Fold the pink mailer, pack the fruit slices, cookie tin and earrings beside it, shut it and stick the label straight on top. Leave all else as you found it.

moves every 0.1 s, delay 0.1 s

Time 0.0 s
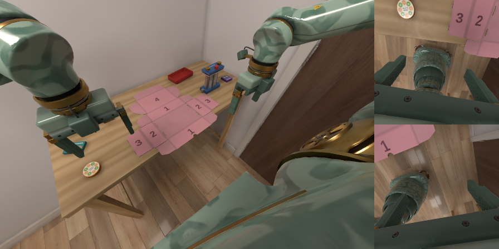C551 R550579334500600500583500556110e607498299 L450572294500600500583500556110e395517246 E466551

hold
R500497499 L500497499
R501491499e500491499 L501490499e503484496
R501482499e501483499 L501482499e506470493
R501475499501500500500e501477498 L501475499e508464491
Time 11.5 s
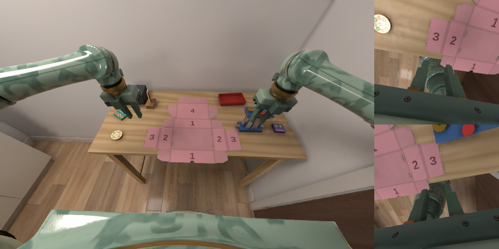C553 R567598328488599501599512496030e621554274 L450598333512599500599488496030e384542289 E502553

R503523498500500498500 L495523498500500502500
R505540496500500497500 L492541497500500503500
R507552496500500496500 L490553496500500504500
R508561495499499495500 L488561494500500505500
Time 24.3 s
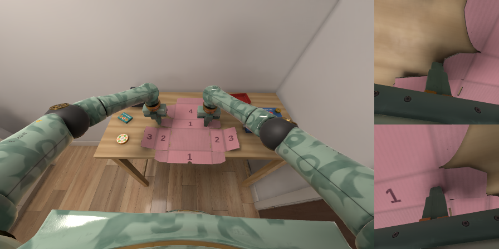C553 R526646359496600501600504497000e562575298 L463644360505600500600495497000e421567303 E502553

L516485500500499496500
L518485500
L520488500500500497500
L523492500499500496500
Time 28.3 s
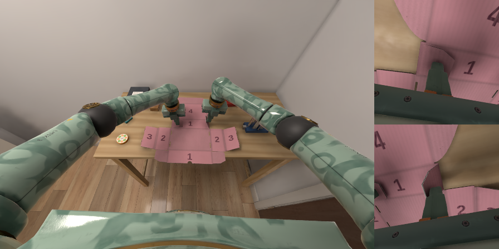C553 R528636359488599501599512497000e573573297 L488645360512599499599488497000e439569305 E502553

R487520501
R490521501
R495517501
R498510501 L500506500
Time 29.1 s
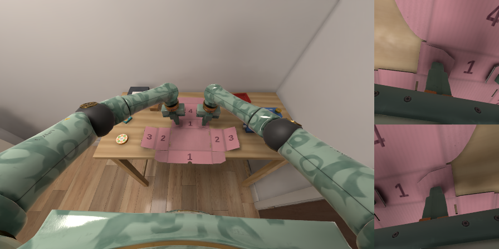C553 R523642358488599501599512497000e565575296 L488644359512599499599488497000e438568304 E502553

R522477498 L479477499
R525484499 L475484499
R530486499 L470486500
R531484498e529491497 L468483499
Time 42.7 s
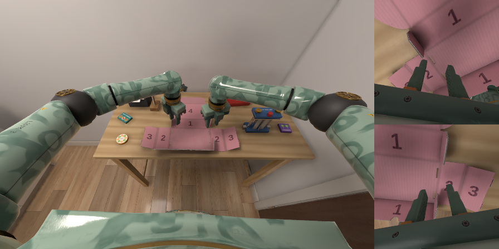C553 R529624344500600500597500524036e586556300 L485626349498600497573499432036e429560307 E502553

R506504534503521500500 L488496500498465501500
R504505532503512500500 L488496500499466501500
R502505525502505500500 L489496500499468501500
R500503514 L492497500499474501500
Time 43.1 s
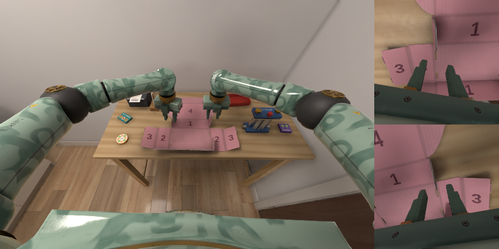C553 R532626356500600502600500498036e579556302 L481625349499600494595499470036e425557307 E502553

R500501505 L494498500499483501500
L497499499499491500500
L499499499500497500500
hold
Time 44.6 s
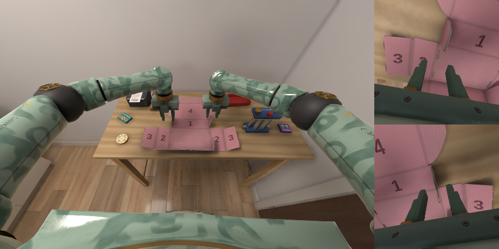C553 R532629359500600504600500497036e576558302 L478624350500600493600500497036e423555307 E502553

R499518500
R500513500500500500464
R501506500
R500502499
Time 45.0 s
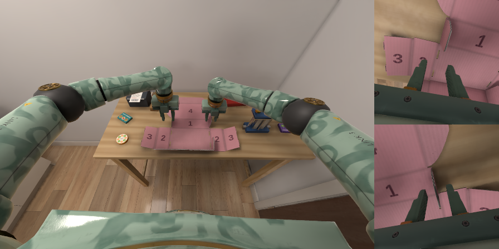C553 R531636360500600504600500497035e573562301 L478624349500600493600500497036e423555307 E502553

hold
R500500499501500500500
R500498498507500499500
R499497496514500499500
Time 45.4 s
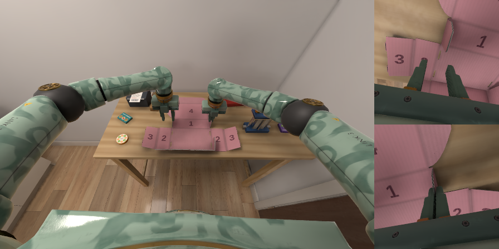C553 R531636359500600504600500497002e573562301 L478624350500600493600500497036e423555307 E502553

R500496493520500499500
R500496491525499500500
R500496489528499500500
R499497488528499500500
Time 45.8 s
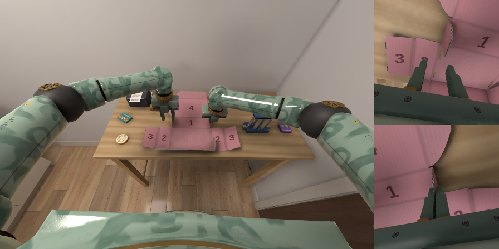C553 R531635357502595530600499497002e585562298 L478624350500600493600500497036e423556307 E502553

R498498489527499499500
R499499490525499499500
R499499493520500500500
R500500495514500500500 L500500500
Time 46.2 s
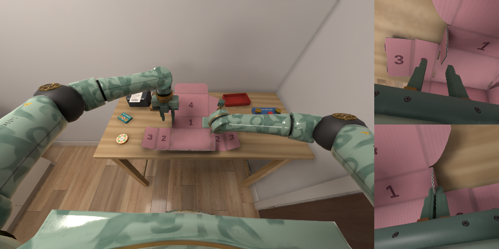C553 R531634352502578563600500498002e593568292 L478624350500600493600500497036e423556307 E502553

L500505502
R500500500503500499500 L500512503
L501521506
L501526507
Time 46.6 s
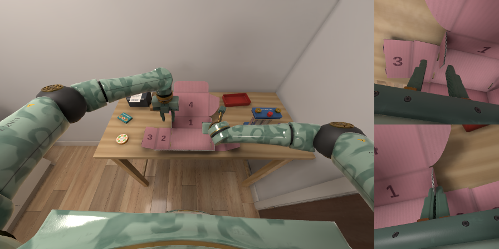C553 R531634351502570571600500498002e594571290 L478626350500600493600500497036e424557307 E502553

R501500500501500500500 L501523506
L500516504500500500464
L500508502
hold
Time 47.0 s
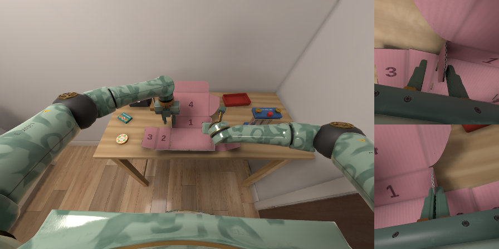C553 R531634351502570571600500498002e594571290 L479635353500600493600500497036e429562307 E502553

hold
R502500501501501499528
hold
hold
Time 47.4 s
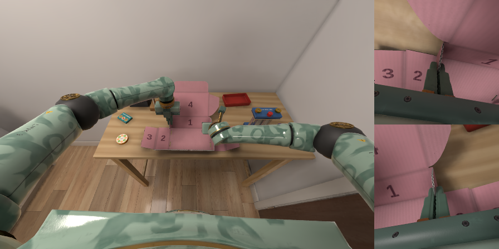C553 R530634351501570572600501498010e594571290 L479636353500600492600499497002e429562307 E502553

R500499499
R500498498
R500491491
R499484484499498499509
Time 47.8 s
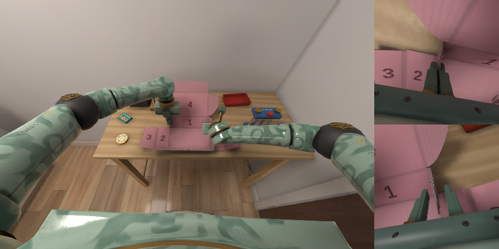C553 R531634351502569572600500497030e594572290 L479636353500600492600500498002e429562306 E502553

R499480477497492497500
R498480476494485494500e516479501 L500500500503500500500
R498486481489477490500 L500501497511500500500
R498493488486470487500 L500502493520500500500
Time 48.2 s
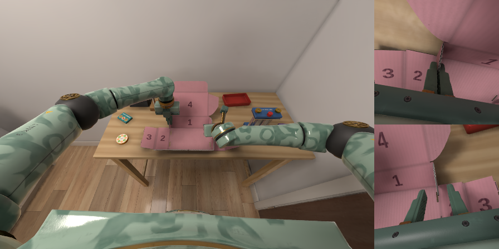C553 R530627343497572569600496508039e599567289 L479636353500600493600500498002e429562306 E502553

R498498491484466486500 L500503490527500500500
R499499491484465485500 L500504488530501500500
R499498490484466485500 L500506488531501500500
R500497490484466486500 L500508489531500500500e483516487
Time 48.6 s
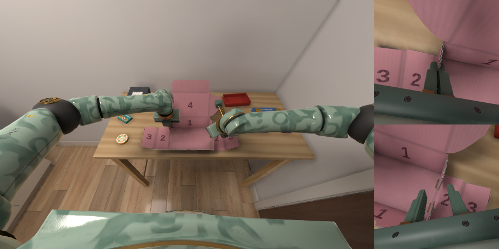C553 R530625338486586548583484553039e603554292 L479637350500596527600500498002e416564303 E502553

R500497490484466486500 L500508491526500500500
R502497491484466486500 L500508493520501500500
R502497491485466486500 L499506497511500500500
R502497491485468487500 L499504499
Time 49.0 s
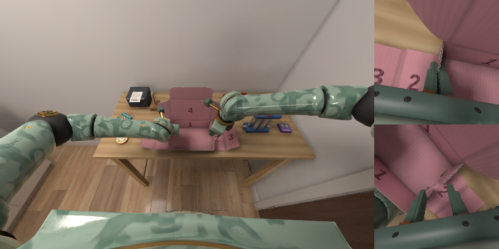C553 R530624334487597521544487589039e598545296 L479639346502579562600500497002e410571298 E502553

R502497492488474489500
R501498495492482492500
R501499497496490496500
hold
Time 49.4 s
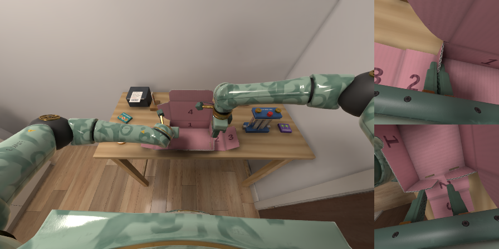C553 R530623331499600502507498600039e591542300 L479639346502576565600499497002e410572297 E502553

hold
hold
hold
R500502500
R499506500500499499500
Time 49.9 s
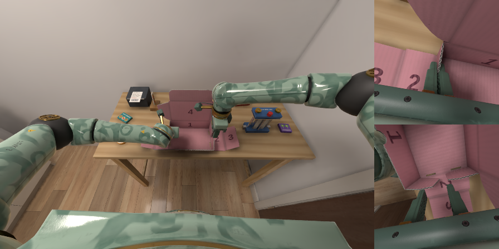C553 R531623331500600500504500600039e591542300 L479639346502576565600499497002e410572297 E502553

R498510499500498499500
R497513498500498500500
R498512498500498500500
R499508500500498500500
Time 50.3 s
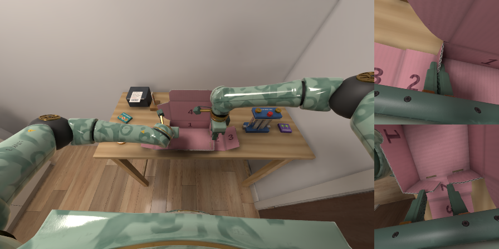C553 R530628331500600500502500600039e590545301 L479639346502576565600499497002e410572297 E502553

R499505503
R500505505
R500505507
R500505507
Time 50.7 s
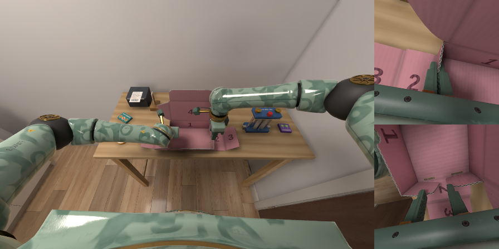C553 R530629332500600500500500600039e588546301 L479639346502576565600499497002e410572297 E502553

R500506506
R500506506
R500506506
R501506505
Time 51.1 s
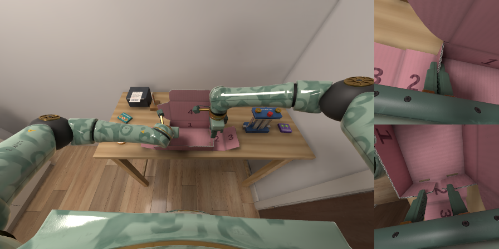C553 R530630336500600500500500600038e587548301 L479639346502576565600499497002e410572297 E502553

R501506503
R501507501
hold
hold
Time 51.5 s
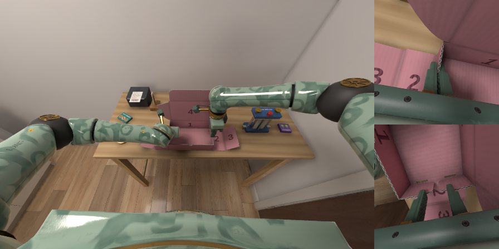C553 R530631337500600500500500600037e586548302 L479639346502576565600499497002e410572297 E502553

L499503500499500500528
hold
hold
hold
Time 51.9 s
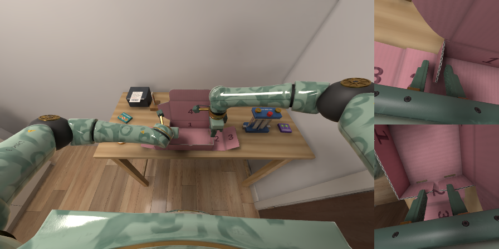C553 R530631337500600501500499600038e586548302 L479640346502577564600499497030e410572297 E502553

L501498500
L500491493
L500482485500501501479
L498476477498507503500
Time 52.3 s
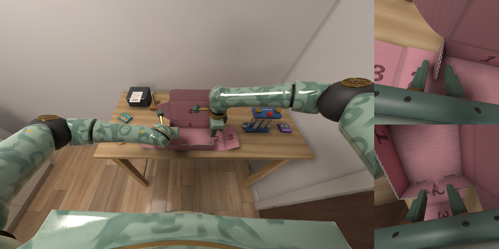C553 R530631337500600501500499600038e586548302 L479638344502577564600499497027e410572297 E502553

L497476473495514505500e483480501
L495483474491523509500
L494491477489530512500
L493496479487534513500
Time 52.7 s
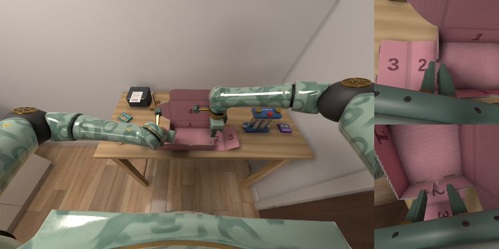C553 R530631337500600501500499600038e586548302 L477629333510582556596508473008e403565297 E502553

L492498480487535513500
L491498480487536513500
L491498479487536513500
L491497479486536513500e499474505
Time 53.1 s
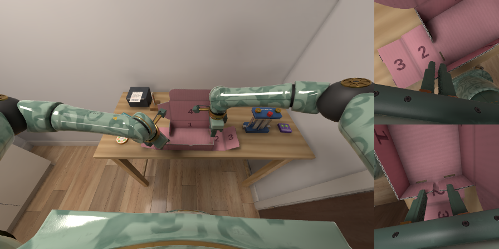C553 R530631337500600501500499600038e586548302 L474628324516593534568515428008e397554297 E502553

L490497479486536513500
L489496480487535513500
L489497481488534513500
L491497485490527511500
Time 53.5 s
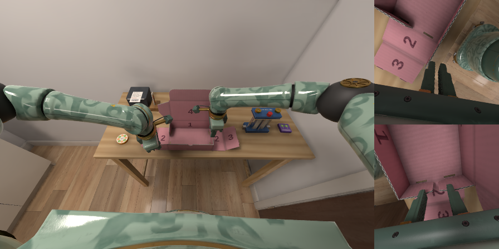C553 R530631337500600501500499600038e586549302 L469627315508599510522508403008e397546299 E502553

L493499490493519508500
L496505496496510504500
L499513500
L500522501
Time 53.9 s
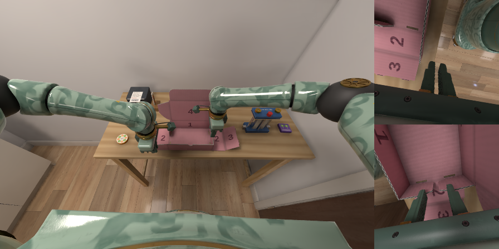C553 R530631337500600501500499600038e586549302 L467628312500600500498500400008e400543301 E502553

L500527502
L500524501
L500516501500500500520
L501508505
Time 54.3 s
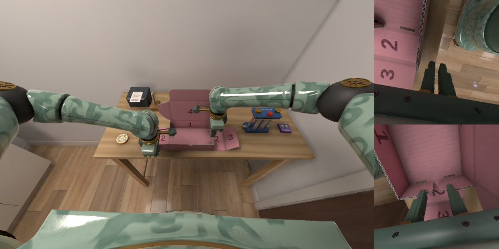C553 R530631337500600501500499600038e586549302 L467637312500600500498500400008e402550301 E502553

L502503509500500500532
L502500513
L503500515500500500515
L508500517
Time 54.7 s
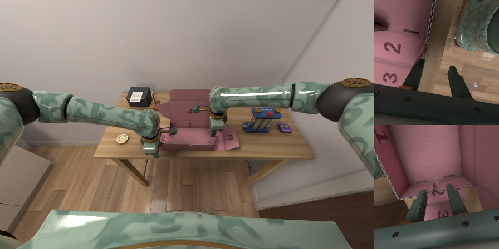C553 R530631337500600501500499600038e586549302 L467639316500600500498500400058e403551302 E502553

L515500516500500500508
L522499513
L527500510500500500477
L527500509
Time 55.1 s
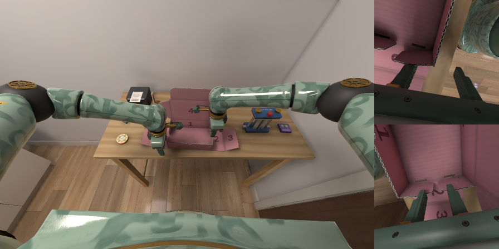C553 R530631337500600501500499600038e586549302 L474639321500600500498500400065e409551304 E502553

L525500508500500500478
L521500506
L519500502501500500489
L515500498
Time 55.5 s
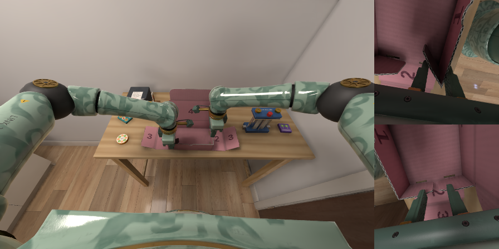C553 R530631337500600501500499600037e586548302 L484639324500600500498500400018e419553308 E502553

L513500496500500499493
L507500496
L504500497
L502500498500500500497
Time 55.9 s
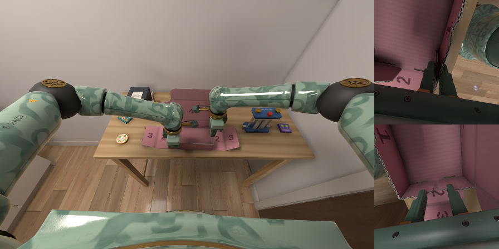C553 R530631337500600501500499600038e586549302 L488639322500600500498500400010e422553308 E502553

L501499499500500500515
L500493499
L500484500499501500519
L497472500
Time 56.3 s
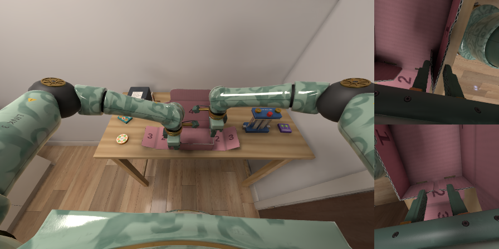C553 R530631337500600501500499600038e586549302 L488637322500600501498501400028e423552308 E502553

L495466500500499500500
L495476500502493498500
L497492502504487495500
L497501504507477492500
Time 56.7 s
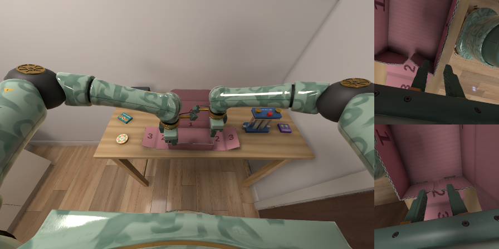C553 R530631337500600501500499600038e586549302 L487626322502600503504503400028e419545309 E502553

L496502506510470490500
L495502507511465488500
L494503507512464487500
L494502508512464487500
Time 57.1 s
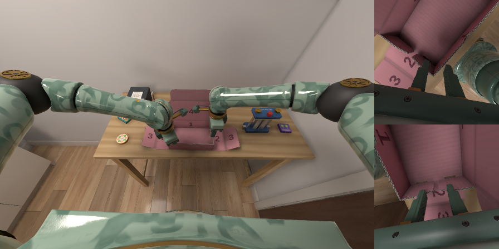C553 R530631337500600501500499600038e586549302 L485627324513597520547512412028e411546306 E502553

L493502508512464488500
L493501508512464488500
L492501507512464488500
L491501507512464487500
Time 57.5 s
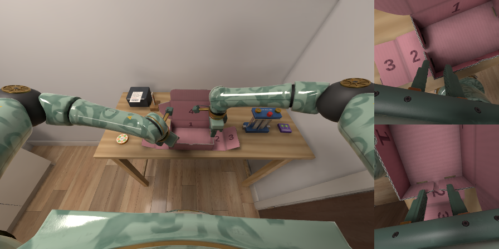C553 R530631337500600501500499600038e586549302 L482627327514590541582513444028e406553302 E502553

L491501507512466488500e503522495
L493501505509472490500e506518497
L496501503506481493500
L497501502503490497500
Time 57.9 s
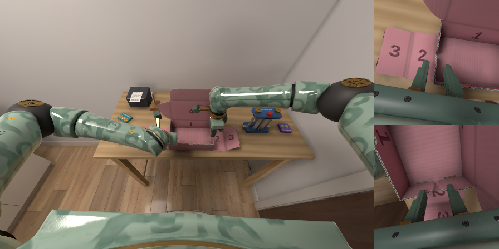C553 R530631337500600501500499600038e586548302 L479627329504580560600501492028e406562300 E502553

hold
hold
L501500500500500500500
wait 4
L500501501
hold
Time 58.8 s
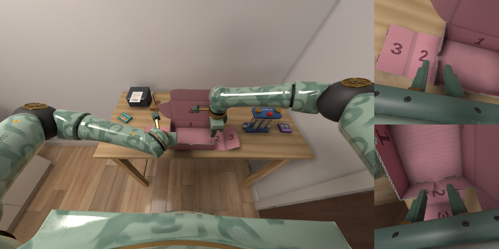C553 R530631337500600501500499600038e586548302 L478628330501579561600500498028e407564300 E502553

hold
hold
L501509508
L503519515
L503528522
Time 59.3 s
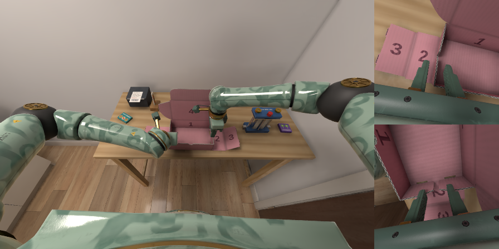C553 R530631337500600501500499600038e586548302 L478629331502579562600500498028e408564300 E502553

L503531525e512508501
L502526521e510506501
L501517514500501500472e507504501
L500508506
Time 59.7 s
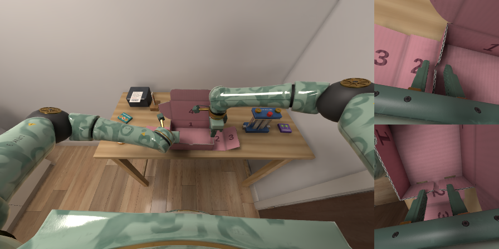C553 R530631337500600501500499600038e586549302 L480640339501579561600500498028e412568300 E502553

hold
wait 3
R501505499
R502498496499501500500
R503491493499504501500
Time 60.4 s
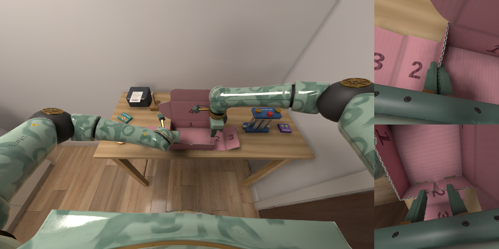C553 R530631337500600501500499600038e586548302 L480643341502579561600500497002e412568300 E502553

R507484492499513502500
R512482492500522503500
R518488494500529504500e523486491
R521495496500534505500
